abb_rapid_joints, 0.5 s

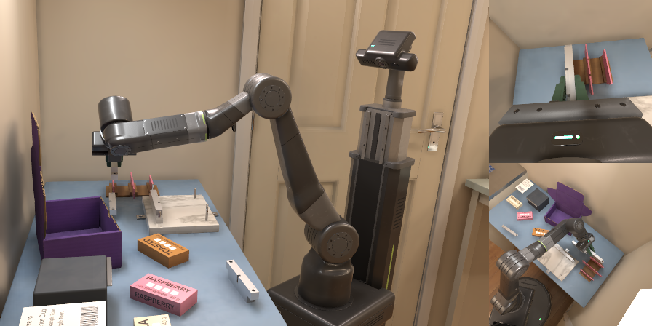R joints 31 36 64 -46 82 96, 449 -471 111, -34 -62 -71, -87 49 0, 16. Torso joints 220. Base. Camera 1125 685 487, -69 -67 -26, -71 70 7
MoveAbsJ [31.0,36.4,63.7,-45.5,81.5,95.7], vmax, fine, tool0;
g_MoveTo 15.7;
Set_torso [220.4];
Set_base [0.0,0.0,0.0];

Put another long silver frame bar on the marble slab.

MoveAbsJ [23.3,22.5,84.1,-45.2,82.2,105.8], vmax, fine, tool0;
g_MoveTo 0.0;
Set_base [0.0,-0.2,0.0];
